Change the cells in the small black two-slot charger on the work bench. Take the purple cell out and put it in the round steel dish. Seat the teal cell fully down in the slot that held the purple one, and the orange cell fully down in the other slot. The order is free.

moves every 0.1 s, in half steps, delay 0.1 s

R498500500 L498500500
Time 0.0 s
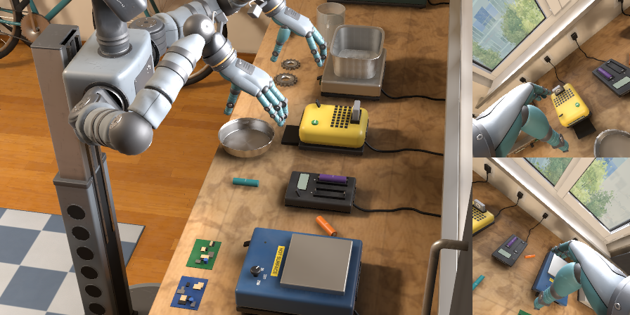C536 R497723601500600500597500478096t515488623i521606624m504606625r487607622l472604602e438701555 L524741685500600500403500522096t515512623i521394624m504394625r487393622l472396602e480727745

Rm500498500
Ri498500500m500481499r500489501l500498501
Ri496500500m500456485r500458494l502476507
Ri495500500m502444462r502436467l506446496
Ri496500500m502457456r503447447l507438468 L496498499
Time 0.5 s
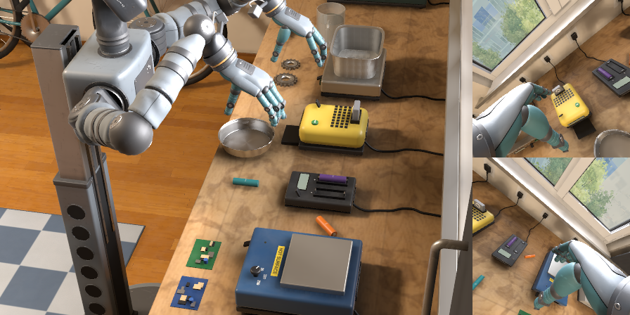C536 R497723601500600500597500478082t515488623i518606624m504563611r488565615l474579609e438701555 L525741685500600500403500522096t515512623i521394624m504394625r487393622l472396602e480728745

Rm502480467r502475452l504460454
hold
R496498499m500498493r500500493l501500485
Ri500497501m500500495r500500497l501500494
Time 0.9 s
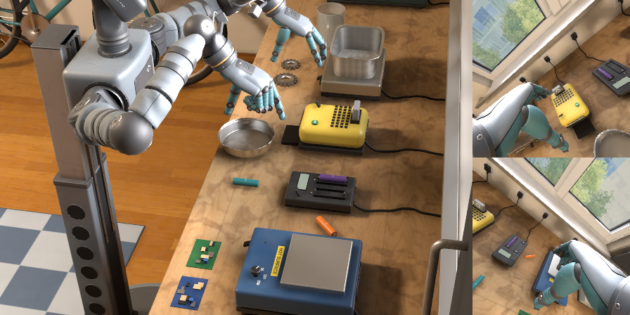C536 R497723601500600500597500478072t515488623i515605624m506543578r490540568l478539564e438701555 L524741685500600500403500522096t515512623i521394624m504394625r487393622l472396602e480727745

R502504502t500506501i500489501l501500496
R511510507t500511501i500484501
R527522516t500512501
R543536528t500512500i500495500
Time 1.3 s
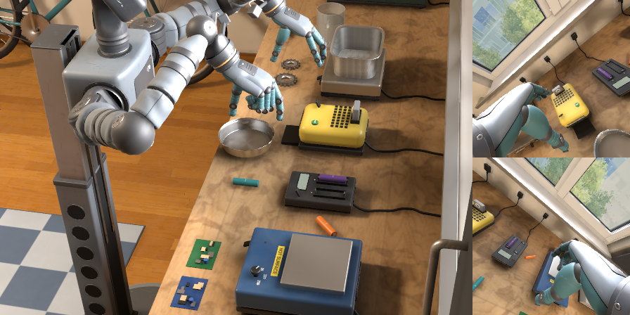C536 R501726603500600500597500478055t515497624i516590625m506544574r490540566l479539560e441702556 L524741685500600500403500522096t515512623i521394624m504394625r487393622l472396602e480727745

R558550536t500508501i500492501
R568558542t501522500i501478499m500500497r500501498l500500498
R572562545t500506500i500495500m501500500r501500500l500500499
R572564543t500498499i500507499m500500501r500500501l501500500
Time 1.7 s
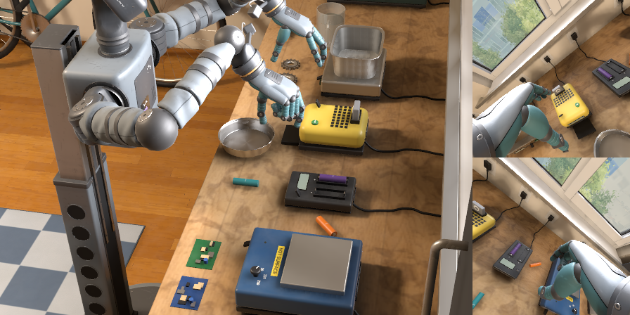C536 R516738612499600500597501478029t516515625i516574625m506544572r490541565l478539559e453705564 L525741685500600500403500522096t515512623i521394624m504394625r487393622l472396602e480727745

R571566541i499514500l500500501
R569568540
R565572539
R560578536
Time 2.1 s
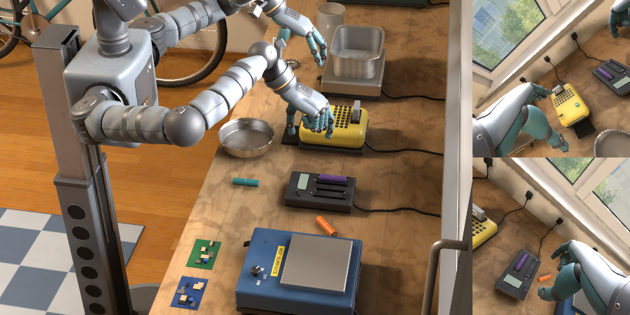C536 R532754621499600500597501478046t515506624i515588625m506544574r490540566l478539560e464712574 L524741685500600500403500522096t515512623i521394624m504394625r487393622l472396602e480727745

R551582530
R540584523
R526578514
R513566505
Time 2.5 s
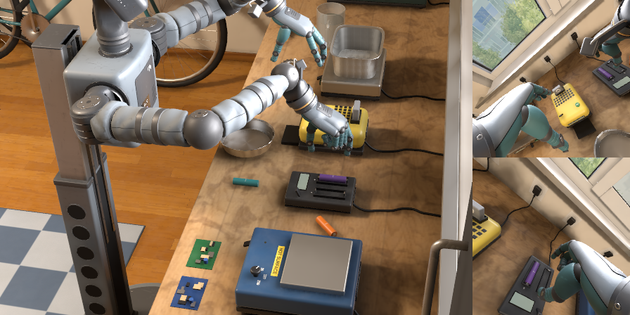C536 R541772627499600500598501478046t515505624i515588625m506544574r490540566l478539560e470721582 L525741686500600500402500522096t515512623i521394624m504394625r487393622l472396602e480727745

R506544501
R500524500
R498510500
hold
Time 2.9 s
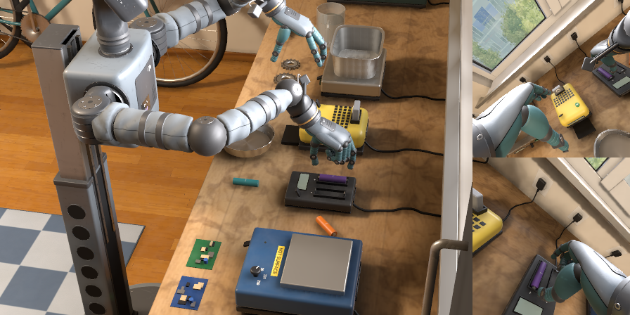C536 R542779627500600500597500478046t515505624i515588625m506544574r490540566l478539560e471724583 L524741685500600500403500522096t515512623i521394624m504394625r487393622l472396602e480727745

hold
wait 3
R495498497
hold
hold
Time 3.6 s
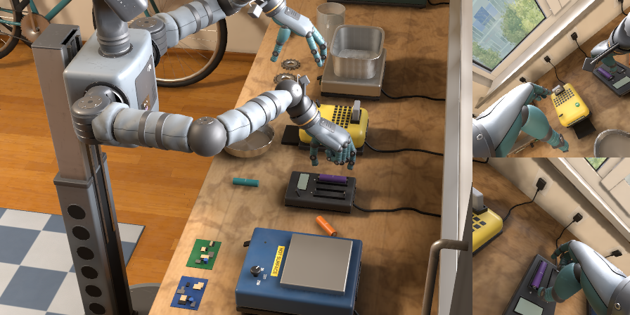C536 R542779627500600500597500478046t515505624i515588625m506544574r490540566l478539560e471725583 L524741685500600500403500522096t515512623i521394624m504394625r487393622l472396602e480727745

hold
R496506499
R496516499500502498500
R498526500
R498532500t500501500i500499500
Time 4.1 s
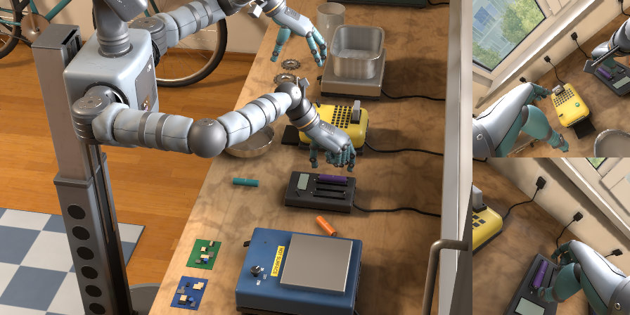C536 R542781627501600500597499477046t515505624i515588625m506544574r490540566l478539560e471725583 L524741685500600500403500522096t515512623i521394624m504394625r487393622l472396602e480727745

R498528500
R496518499
R497512497
R497506497
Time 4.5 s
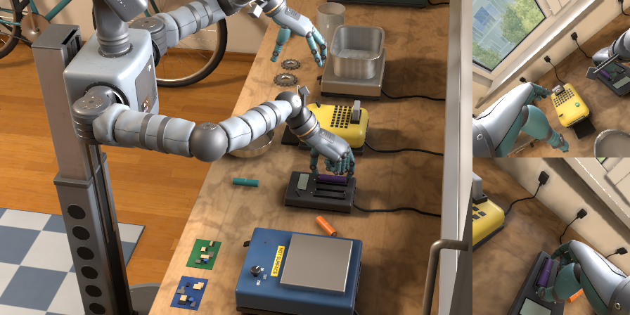C536 R542787627500600500597500477045t515506624i515588625m506544574r490540566l478539560e471729583 L524741685500600500403500522096t515512623i521394624m504394625r487393622l472396602e480727745

R497502497
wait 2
Rt500504500i500496500
Rt500506500i500494500
Ri500499500
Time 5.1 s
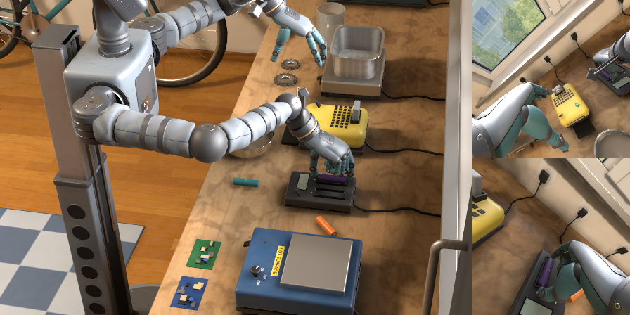C536 R542788627501600500597499477043t515507624i515587625m506544574r490540566l478539560e471729583 L524741685500600500403500522096t515512623i521394624m504394625r487393622l472396602e480727745

Rt500505500
Rt500506500i500493500
Rt501518499i502479499m500500497r500500497l501500498
Rt502529495i503468495
